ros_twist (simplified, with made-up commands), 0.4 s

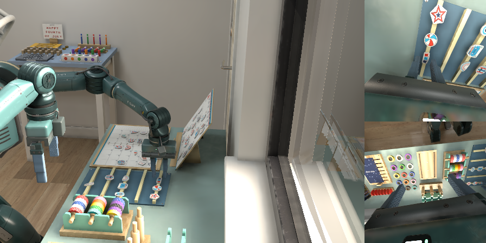R 316 -284 295, 0 0 -100, 0 100 0, 110. L 572 107 30, 0 0 -100, -99 13 0, 27. Base. Camera 576 -1168 795, 5 91 -41, 100 -5 2

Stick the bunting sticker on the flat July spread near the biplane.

right_twist: {linear: {x: 0.000, y: 0.000, z: 0.000}, angular: {x: 0.00, y: 0.00, z: 0.00}}
right_gripper: {position: 0.110}
left_twist: {linear: {x: -0.002, y: 0.000, z: -0.017}, angular: {x: 0.00, y: 0.00, z: 0.00}}
left_gripper: {position: 0.027}
cmd_vel: {linear: {x: 0.000, y: 0.000}, angular: {z: 0.000}}
